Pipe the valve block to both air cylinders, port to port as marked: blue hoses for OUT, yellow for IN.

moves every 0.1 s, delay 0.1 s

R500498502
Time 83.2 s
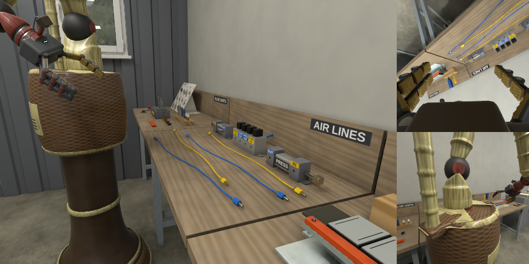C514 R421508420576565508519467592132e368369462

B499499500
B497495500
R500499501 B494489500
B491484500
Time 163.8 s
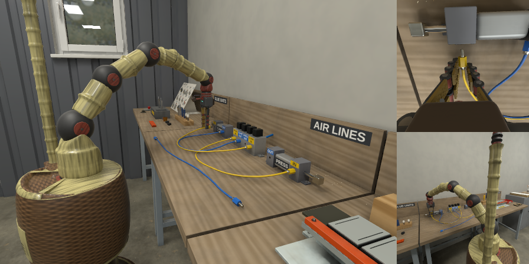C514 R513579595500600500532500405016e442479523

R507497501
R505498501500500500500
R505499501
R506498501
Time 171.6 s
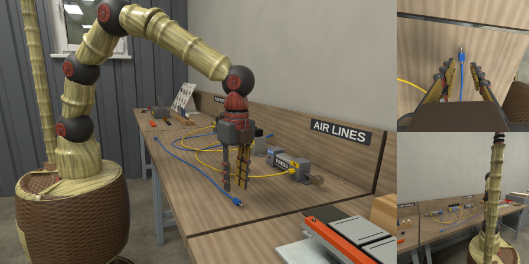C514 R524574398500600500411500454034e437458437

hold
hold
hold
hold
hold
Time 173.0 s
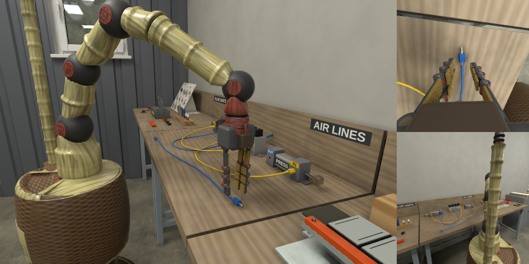C514 R524579399500600501412500453034e440461436

R498513500
R498508500
R499504501
R499501500499500500470
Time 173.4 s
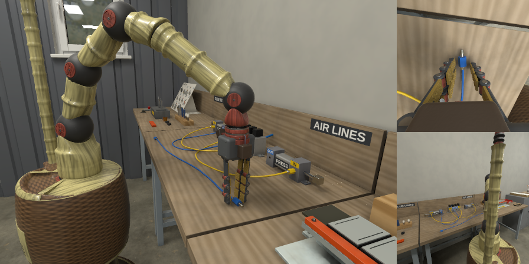C514 R524585399500600501412500453027e442462435

hold
hold
R499498500
hold
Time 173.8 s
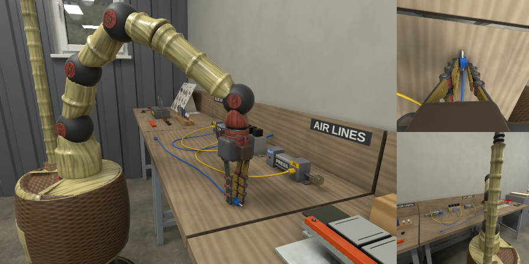C514 R524585399500600500412499453017e442462436

hold
R499496500
R499492501500500499500
R500483503500499497500
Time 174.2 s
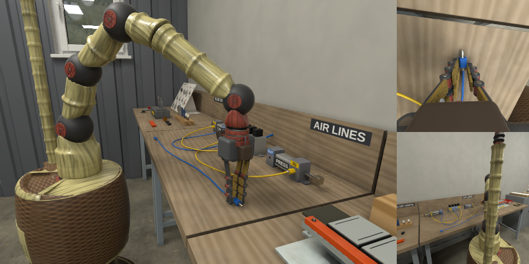C514 R524585399500600500412500453016e441462436

R501475506498498495500
R504470514495494489500
R508469523492489483500
R510473531490486479500
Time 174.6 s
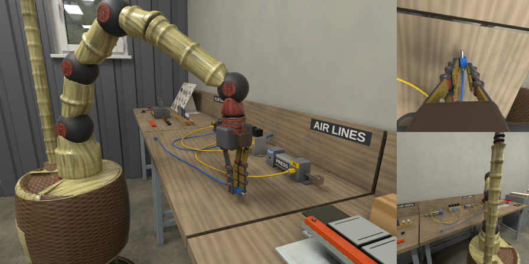C514 R526575403512599495415508447016e430454443

R512479535489483479500
R514485536489479482500
R515490537489476487500
R516494539489474492500
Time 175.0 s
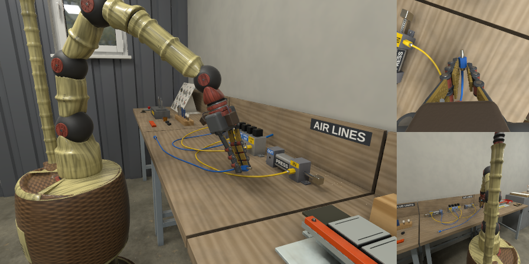C514 R532567418542590486437518424016e418448453

R516497540490473496500
R516499539491472500500
R516502538492472502500
R517504538493472506500
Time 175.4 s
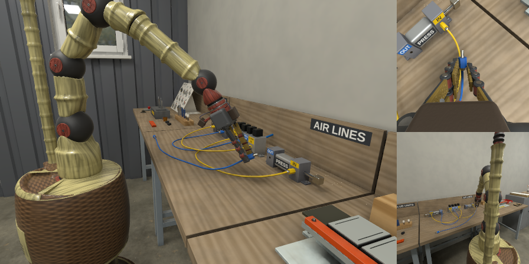C514 R540566435550586492473506404016e420449456

R517507538493473511500
R518509536494476517500
R519512533495480521500
R518514528497483523500
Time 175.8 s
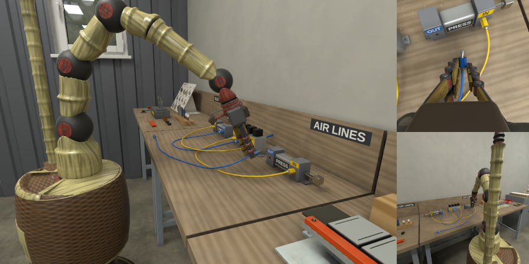C514 R548570451533594499511495401016e437456459

R517514523498486522500
R513512515499491517500
R509509508500494511500
R504504503500497505500
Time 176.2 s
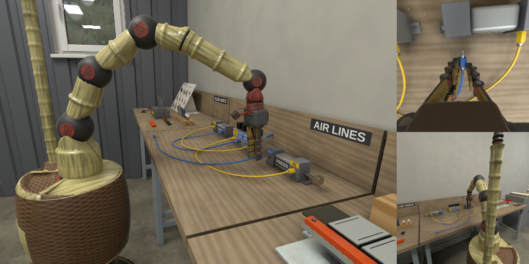C514 R556577459503600500530499405016e457469461

R501500501
R499499501500500500500
hold
hold
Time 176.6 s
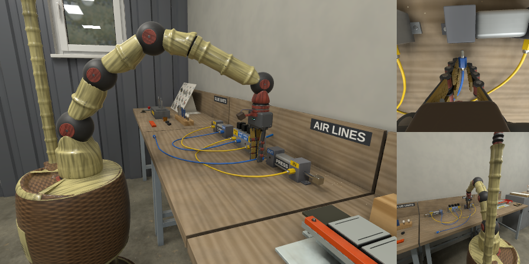C514 R557578460500600500532500405016e458470461

hold
hold
hold
R502498501
R505498502
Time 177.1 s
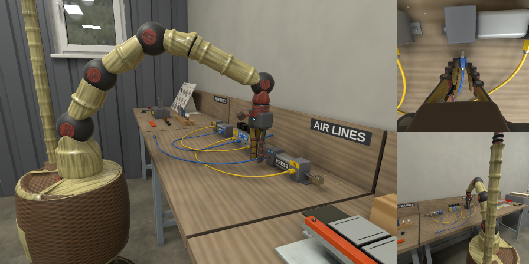C514 R557578460500600500532500405016e459470461

R506499502499499500500
R505499502
R505497502
R505497502
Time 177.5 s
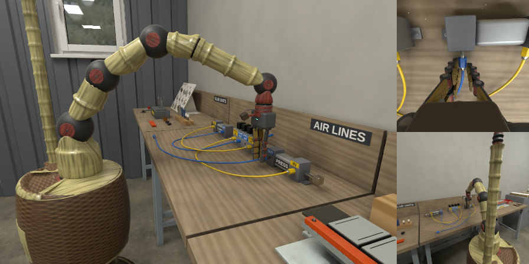C514 R560578461500600500533499405016e461472462

R505498502
R505498503
R507497503501500498500
R508497503
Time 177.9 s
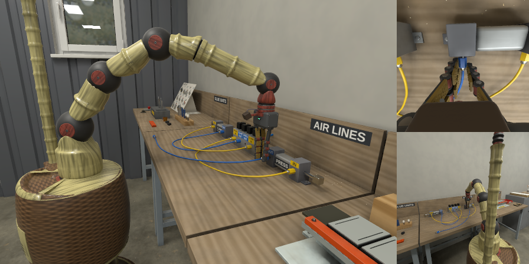C514 R562578462500600500533500406016e463474462

R511496503501500497500
R511495504
R513494504500500496500
R514494505
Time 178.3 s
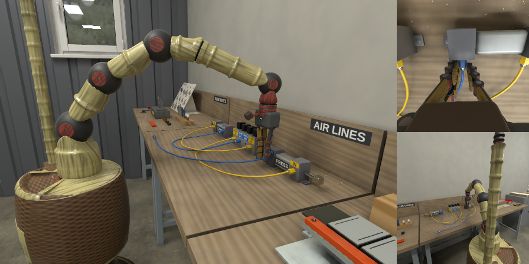C514 R564578462499600500533500406016e465477462

R514494505501501495500
R510494503
R506495502501501497500
R502497500500501498500
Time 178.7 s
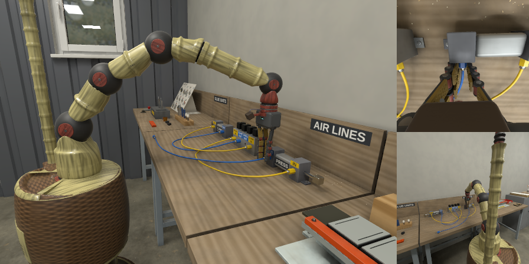C514 R565578462500600500533500406016e466477462

R498498499500501499500
R495499498500500500500
R494499498
hold
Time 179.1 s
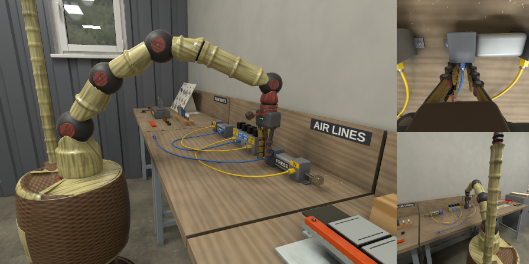C514 R565578462500600500533500406016e464476462

R495499499499501501500
hold
hold
R498497500500500500500
hold
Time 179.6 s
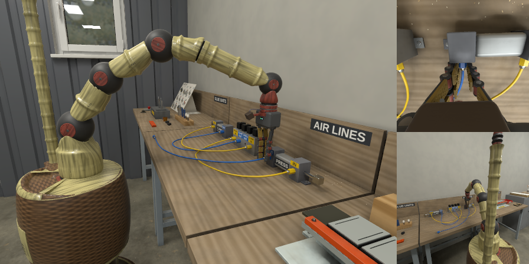C514 R565578462500600500533500405016e464476462

hold
hold
R498498500
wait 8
R499498500500500500514
hold
hold
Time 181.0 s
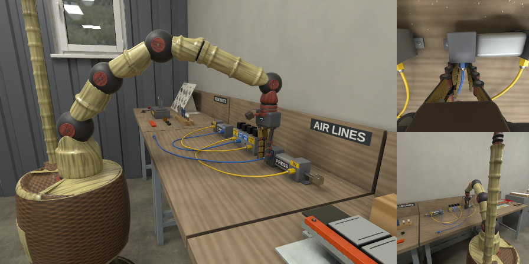C514 R565578462500600500533500405016e465476462

hold
hold
hold
hold
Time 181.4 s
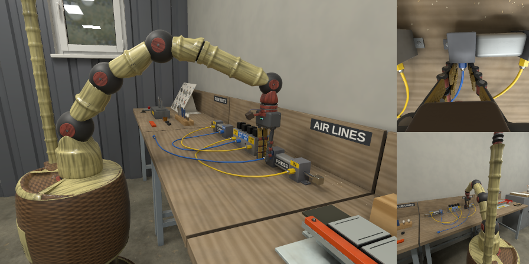C514 R565578462500600500533500405030e465476462

hold
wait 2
R494496498500500500504
R489492497
R480482500
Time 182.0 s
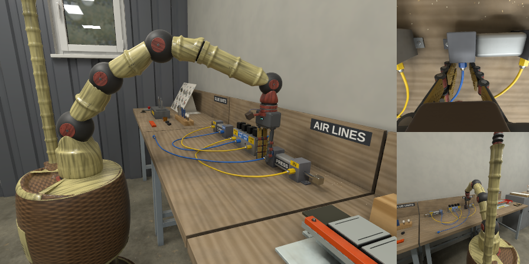C514 R564578462499600500533500405030e463474462

R472474506500499499500
R463471515500497494500
R456473521500494490500
R453476526500492487500
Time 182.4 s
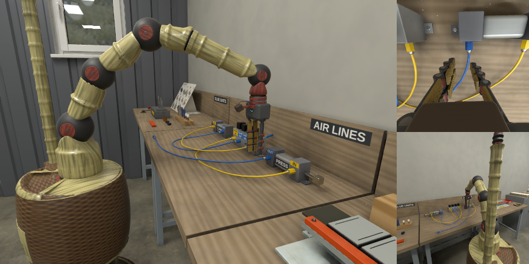C514 R551568466506600500535498407034e444459465

R454481529499490485500
R454485532499488483500
R451486535498486483500
R449487538498484484500
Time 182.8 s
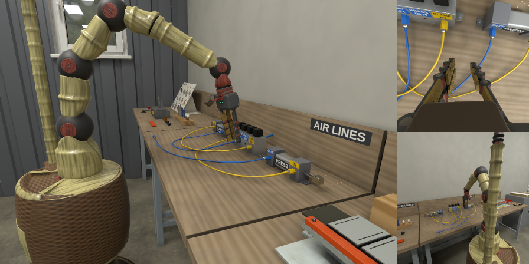C514 R531561480530595501548485414034e413446467

R448489540497481487500
R448492541497479491500e450491495
R449493542497478495500e458493493
R449495543498478498500e465496491
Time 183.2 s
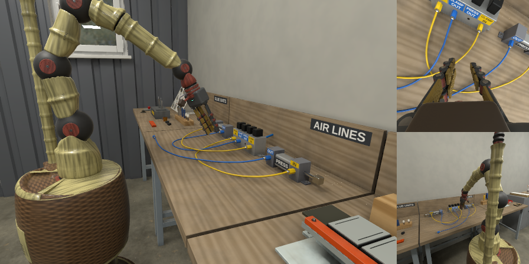C514 R509557498546588507567470431034e389442465

R449497543499478500500e472497490
R449498543500477501500
R450499544501477503500
R450500544500478504500
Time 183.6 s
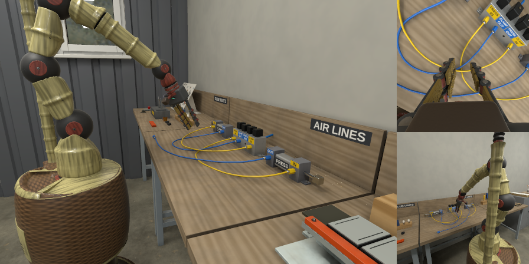C514 R487556517544588520584467458034e377441461

R450501545499477505500
R449503545498477506500
R450505545496478507500
R450508544493479508500
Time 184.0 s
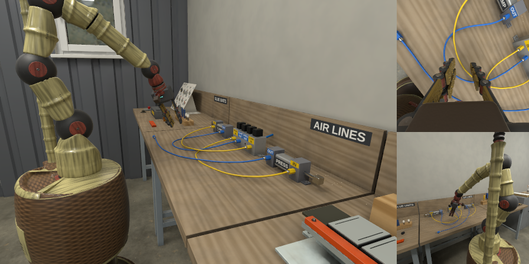C514 R465558536531591529595472488034e377441459

R451510544490480509500
R453513541487481509500
R458517537485483510500
R467519529484486510500
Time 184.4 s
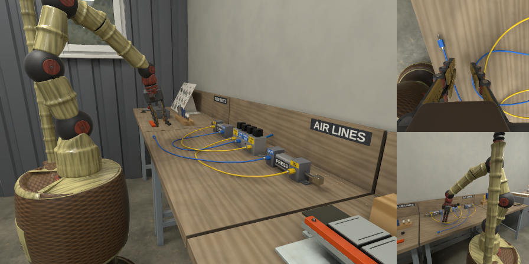C514 R445564554513597518597483519034e387441471

R478519519486489509500
R488515510490492507500
R495509503495495505500
R498503500498498503500
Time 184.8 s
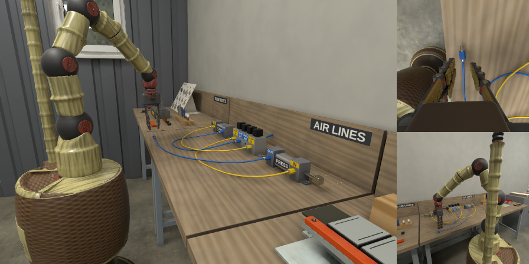C514 R437572562501600501594499535034e394443486

hold
hold
hold
hold
hold
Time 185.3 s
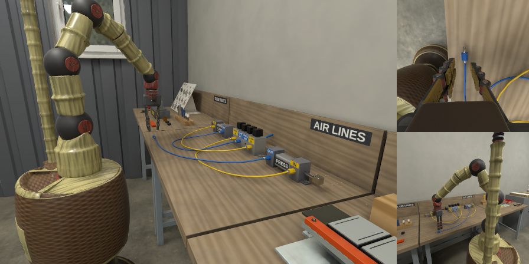C514 R437572562499600500593501536034e395444487

R501499497
hold
hold
hold
R501504499500500499493
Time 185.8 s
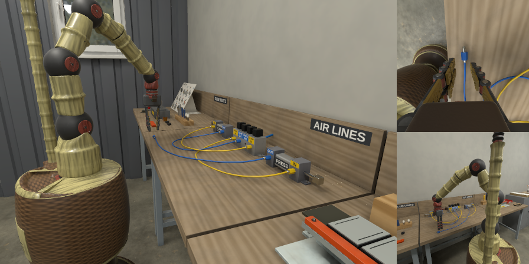C514 R437572562499600500593501536034e395444487

R502511500500499499500
R502517500
R502520500
R502519499501500499500
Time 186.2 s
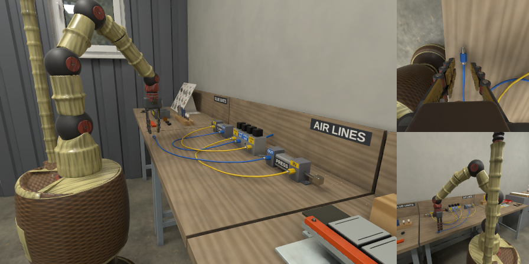C514 R438578562500600499593501537034e397446491

R501515498
R500509498
R500505498500500500473
R500502499
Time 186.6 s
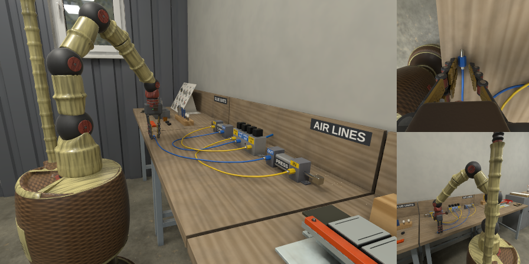C514 R438585562501600500593499537026e399447493

hold
hold
hold
hold
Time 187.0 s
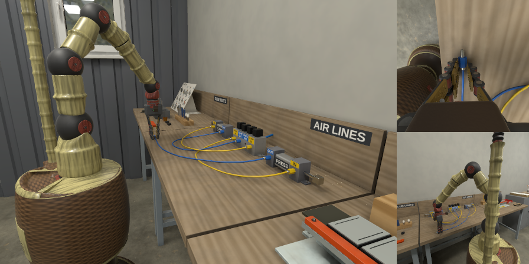C514 R438585562500600500593500537017e399447493

hold
R499495499
R500490498501500500500
R505479495502501499500
